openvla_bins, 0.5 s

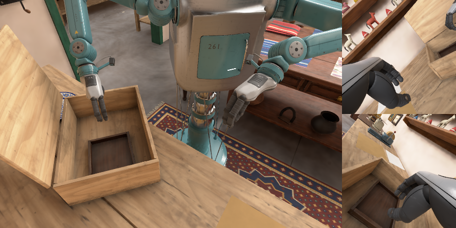R -237 -1 705, 9 84 54, 27 50 -82, 34, tips 15 23 124, 22 71 126, 4 72 126. L 169 14 553, -27 84 48, 68 -19 71, 33, tips 15 -23 124, 20 -70 125, 4 -71 125. Camera 661, 0 -71 -71

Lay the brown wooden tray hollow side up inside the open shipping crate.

148 97 80 122 127 126 91 128 128 128 128 128 128 128 128 128 128 128 128 128 128 128 86 128 128 128 128 128 128 128 128 128
